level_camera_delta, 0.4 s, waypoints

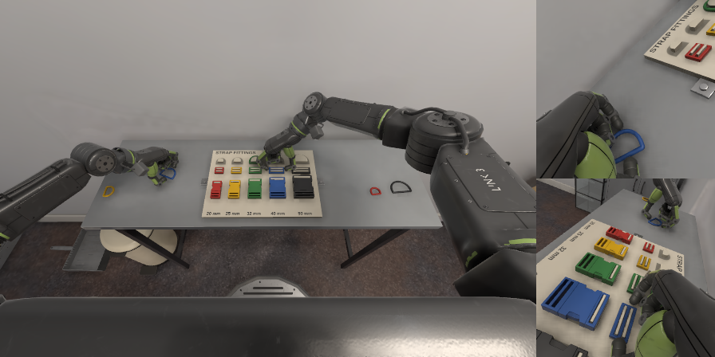R 28 559 385, -1 93 -36, -100 -2 -1, 30, tips 17 17 107, 16 79 109, 6 44 64, -10 42 58, -22 41 52. L -311 574 381, 14 99 -4, -36 2 -93, 24, tips 17 -19 106, 16 -73 108, 6 -43 74, -10 -41 65, -21 -39 59. Base. Head 0 57. Camera 570, 0 84 54, 100 0 0

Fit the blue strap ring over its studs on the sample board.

R520480495501510501493t499504499i501495499m500499510r500498508l501498508 L500503500500500500493t500496500i501508500m500500500r500500500l500500500 B500500500
